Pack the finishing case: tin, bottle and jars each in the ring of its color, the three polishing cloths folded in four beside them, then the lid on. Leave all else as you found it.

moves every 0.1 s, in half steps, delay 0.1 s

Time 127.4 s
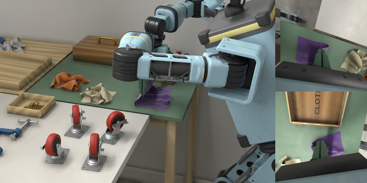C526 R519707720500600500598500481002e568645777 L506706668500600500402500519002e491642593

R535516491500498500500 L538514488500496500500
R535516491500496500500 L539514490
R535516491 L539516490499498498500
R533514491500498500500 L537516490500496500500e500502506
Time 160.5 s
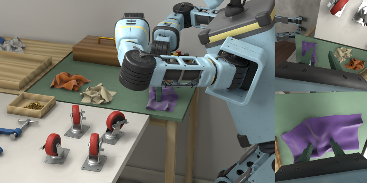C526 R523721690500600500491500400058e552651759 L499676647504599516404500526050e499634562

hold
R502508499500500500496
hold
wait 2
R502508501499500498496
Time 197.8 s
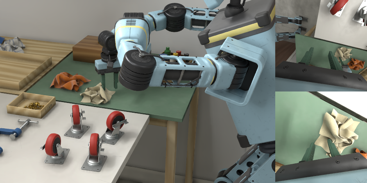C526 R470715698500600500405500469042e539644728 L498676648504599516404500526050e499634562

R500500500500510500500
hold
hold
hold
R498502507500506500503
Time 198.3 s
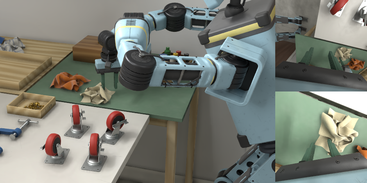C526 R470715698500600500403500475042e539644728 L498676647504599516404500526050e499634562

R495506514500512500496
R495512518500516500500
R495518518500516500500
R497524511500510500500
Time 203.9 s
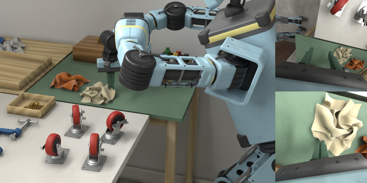C526 R472716704500600500401500486002e540644733 L498676647504599516404500526050e499634562

R530490527499492498500
R531494529499492498500
R531492529500492500500
R531494529500492500500
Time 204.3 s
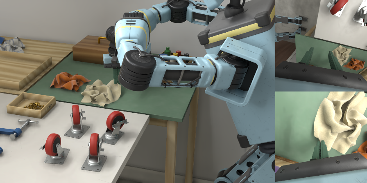C526 R478714711500600500402500481002e544639743 L498676647504599516404500526050e499634562

R531496529500492500500
R531496529499490498500
R529494529499490498500
R529494529500492500500e523482533
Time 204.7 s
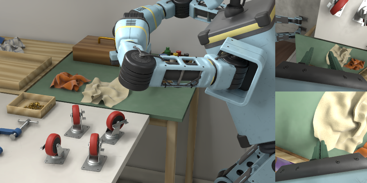C526 R485713717500600500403500474002e549636753 L498676647504599516404500526050e499634562

R531496529500492500500
R530496527500492500500
R525496522499494498500
R516498514499496498500
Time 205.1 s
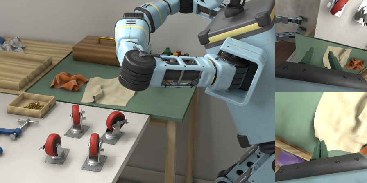C526 R491711723500600500405500468002e554633760 L498676647504599516404500526050e499634562

R508500506
hold
hold
hold
L496514516498508501500
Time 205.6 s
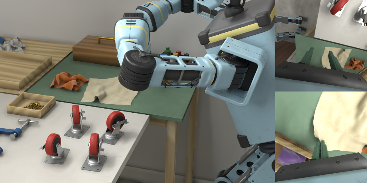C526 R493711724500600500406500467002e556633762 L498676647504599516404500526050e499634562

L489528534496514501497
L483544550493520504507
L479552562493526504500
L479556566493530504500
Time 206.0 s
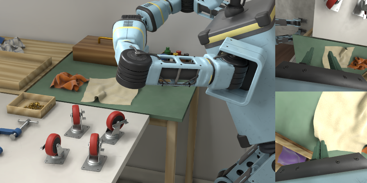C526 R493711724500600500406500467002e556633762 L496682654505599512407500536047e496636570

L476556565491530506497
L477560562491528506507e488516578
L478564558493526506500
L480570549493524506500
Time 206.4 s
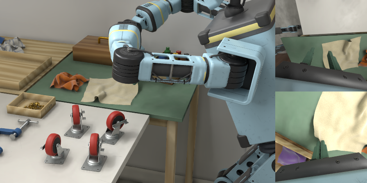C526 R493711724500600500406500467002e556633762 L491695668504600505417501556044e492640588

L483576538495520505500
L488564526497516505500
L492542515497510505500
L496520507
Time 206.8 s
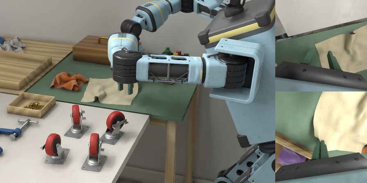C526 R493711724500600500406500467002e556633762 L488710677501600500427501568044e491647600

L499506502500502500500
hold
hold
L500508500
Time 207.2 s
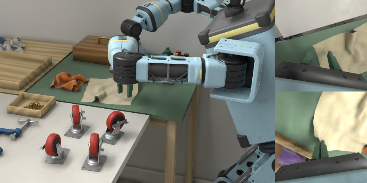C526 R493711724500600500406500467002e556633762 L487713678500600499429500570044e491649601

L500516500
L500522500e501504502
L500526500
L500528500
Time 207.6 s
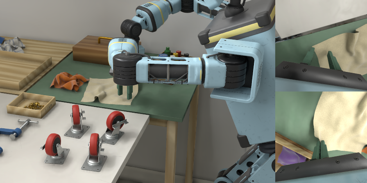C526 R493711724500600500406500467002e556633762 L487716678500600499428500570044e491650602

L500528500
L499522502
L499516502
L500508500
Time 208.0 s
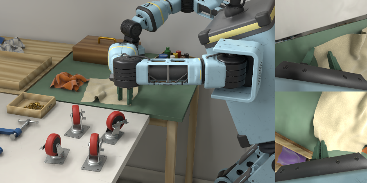C526 R493711724500600500406500467002e556633762 L487721678500600499428500570044e492653602

hold
hold
L500508500501500502495
hold
hold
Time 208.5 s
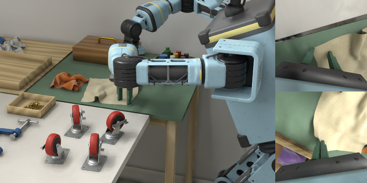C526 R493711724500600500406500467002e556633762 L487722678500600499429500570040e492653602

hold
L500508500500500500497
hold
hold
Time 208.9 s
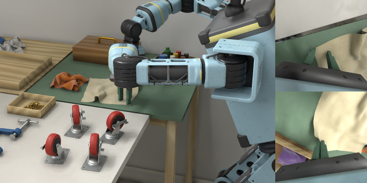C526 R493711724500600500406500467002e556633762 L487722678500600499429500570036e492653602

hold
L500508500500500500495
hold
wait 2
L500508500501500502497
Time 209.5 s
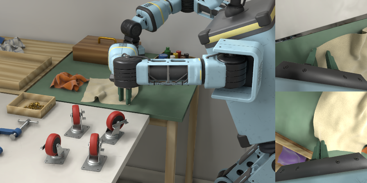C526 R493711724500600500406500467002e556633762 L487722678500600499429501570032e492653603

hold
hold
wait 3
L498508501500500500496
hold
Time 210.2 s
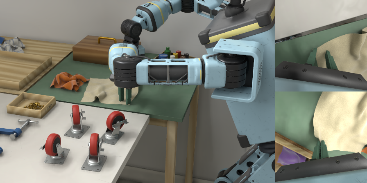C526 R493711724500600500406500467002e556633762 L487721678499600499429500570029e492653602

hold
L499508498
L499508498500500500496
hold
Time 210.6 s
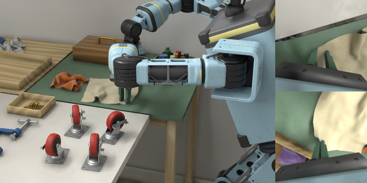C526 R493711724500600500406500467002e556633762 L487722678499600499429500570022e492653603

hold
hold
L500508500500498500497
hold
hold
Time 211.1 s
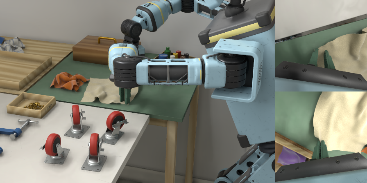C526 R493711724500600500406500467002e556633762 L487722678500600499428501570020e492653602

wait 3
L500510500
L500512500
L499512498499500498500
hold
hold
L500512500498500501495
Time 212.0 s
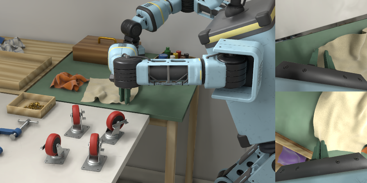C526 R493711724500600500406500467002e556633762 L487722678500600499428501570019e492653603

hold
hold
L499512498
L499512498500500500495
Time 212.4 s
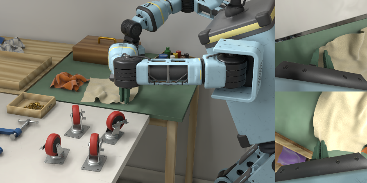C526 R493711724500600500406500467002e556633762 L487722678500600498428501570015e492653603

hold
L499512498499500498497
hold
L499512498500500500497
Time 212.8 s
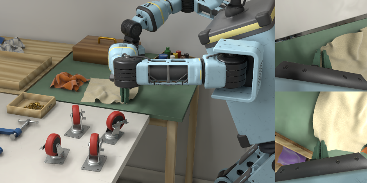C526 R493711724500600500406500467002e556633762 L487722678500600499428501570007e492653603

hold
hold
hold
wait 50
L499494498498498499508
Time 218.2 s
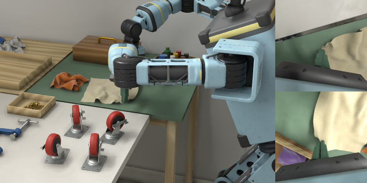C526 R493711724500600500406500467002e556633762 L487722678500600499428500570000e492653603

L499476498498496501540
L495464504501490502500
L493464504502484501537
L495472504502486499500
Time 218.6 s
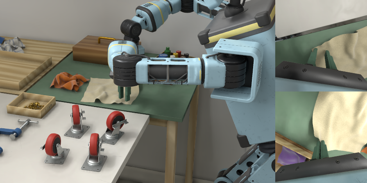C526 R493711724500600500406500467002e556633762 L486717678500600499426501567033e491651603

L497482503500490500500e500484506
L497492503
hold
L500500500
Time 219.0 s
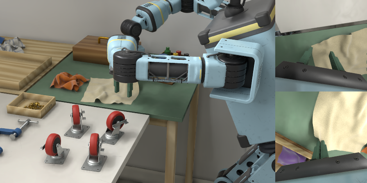C526 R493711724500600500406500467002e556633762 L485713679499600499421500561056e491648603

hold
L500506500
L500540506
L501568512
L500552508
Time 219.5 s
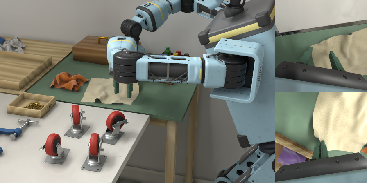C526 R493711724500600500406500467002e556633762 L485716680499600499421500561056e492650604

hold
L500508500500500500497
L500508500500500500490
hold
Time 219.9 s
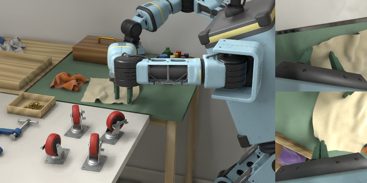C526 R493711724500600500406500467002e556633762 L486722681500600499421501561054e492653605

L500508500501500502509
hold
hold
hold
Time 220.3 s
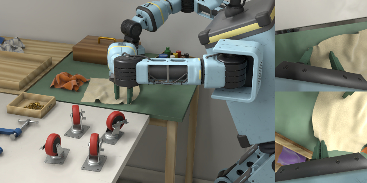C526 R493711724500600500406500467002e556633762 L485721681499600499421500561055e492653606

L499508498500500500497
hold
hold
hold
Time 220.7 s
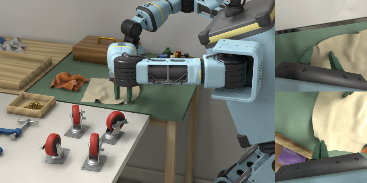C526 R493711724500600500406500467002e556633762 L485722681500600499421501561053e492653606

L499508498501500502496
hold
L500508500500500500497
hold
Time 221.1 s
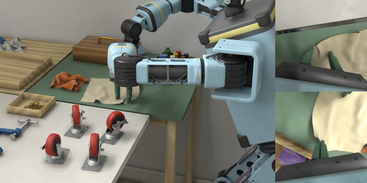C526 R493711724500600500406500467002e556633762 L486722681500600499421501561046e492653605

L498508501501500502497
hold
L498508499500500500496
hold
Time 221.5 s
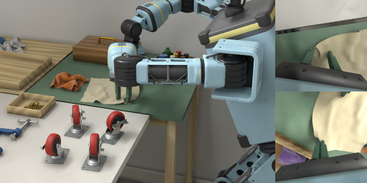C526 R493711724500600500406500467002e556633762 L486722681500600499421501561040e492653606

L499508498501500502497
hold
hold
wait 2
L498508499500500500494
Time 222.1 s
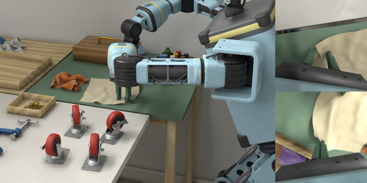C526 R493711724500600500406500467002e556633762 L486722681500600499421500561037e492653605

L498506499500500500490
L498506501
L500506500501500502495
hold
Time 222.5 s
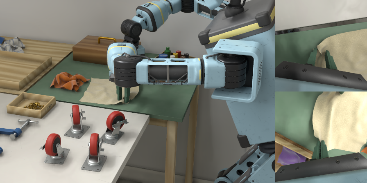C526 R493711724500600500406500467002e556633762 L485722681500600499420501561027e492653605

L500506500500500500495
hold
hold
L498506501501500502494
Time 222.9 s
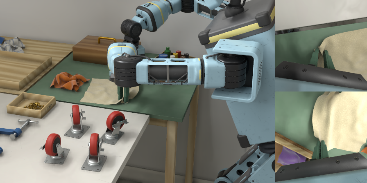C526 R493711724500600500406500467002e556633762 L486722681500600499420501561018e492653605

hold
L499506498500500500500
L499506498500500500497
L499506498500500500497
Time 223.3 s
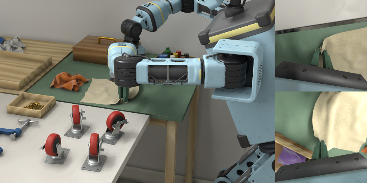C526 R493711724500600500406500467002e556633762 L486721681499600499420500561012e492653605

L500506500500500500496
hold
L500506500500500500495
hold
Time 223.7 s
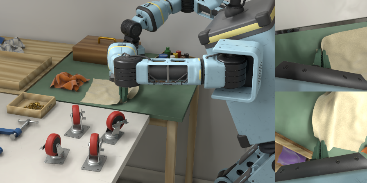C526 R493711724500600500406500467002e556633762 L485722681500600499420500561003e492653605

L499506498
hold
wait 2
R499486498 L499490498500504500500
R503468495 L499470496500508500500
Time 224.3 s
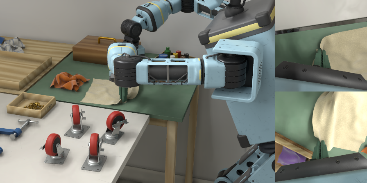C526 R493711724500600500406500467002e556633762 L485721681500600499421500561002e492653605

R506450492 L501448496500512500500e498466494
R511440489500498500500 L503434495500512500500e498458494
R515438488 L505430495500512500500
R518440489 L508432492500510500500
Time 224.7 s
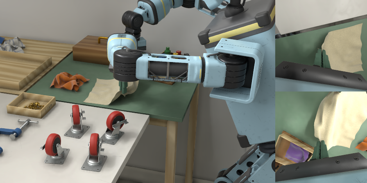C526 R494699722500600500406500467002e557628763 L486710680499600500426500567002e491647604

R520438488e518464504 L511432493500506500500
R522440490e516460500 L514432492500504500500
R524440489 L518434491
R526442489 L520434490499502498500
